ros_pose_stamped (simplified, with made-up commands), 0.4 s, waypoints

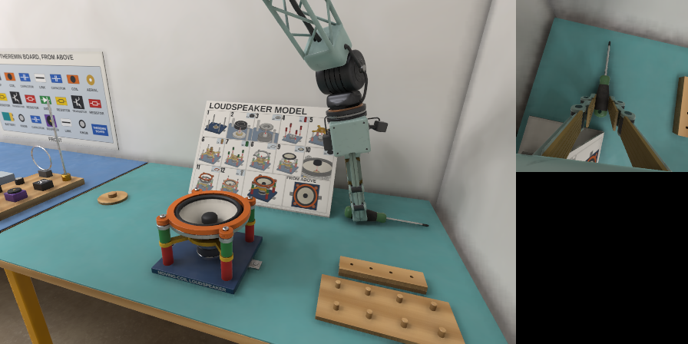R 791 -626 32, 2 -24 -97, -100 -8 0, 32. Camera 95 -565 375, 89 27 -36, 30 -95 2
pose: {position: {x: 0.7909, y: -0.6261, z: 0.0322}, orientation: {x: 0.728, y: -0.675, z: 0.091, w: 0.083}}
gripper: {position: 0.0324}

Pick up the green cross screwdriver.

pose: {position: {x: 0.7843, y: -0.6209, z: 0.0684}, orientation: {x: 0.752, y: -0.648, z: 0.072, w: 0.096}}
gripper: {position: 0.0214}
